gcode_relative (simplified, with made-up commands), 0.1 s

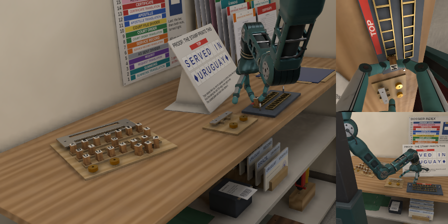R 377 -329 46, -21 11 -97, -76 60 23, 80, tips 0 -12 151, 17 10 151, -98 56 135. Base. Camera -237 947 519, 59 -74 -34, -80 -60 -8

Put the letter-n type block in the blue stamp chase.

G91 G1 X-0.9 Y-1.3 Z-1.4 A1.9 B-1.3 C0.0 S65.2
